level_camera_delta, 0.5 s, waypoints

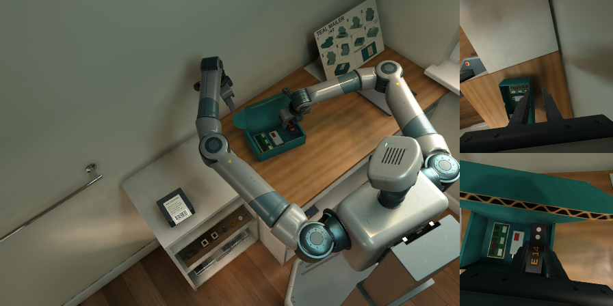R 156 1364 1037, -11 95 28, 92 -1 39, 39. L -101 1215 1037, 19 98 9, -46 1 89, 30. Base. Camera 1455, -7 84 55, 100 9 0

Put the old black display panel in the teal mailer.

R491571499500500501492 L501500500500500500500 B500500500
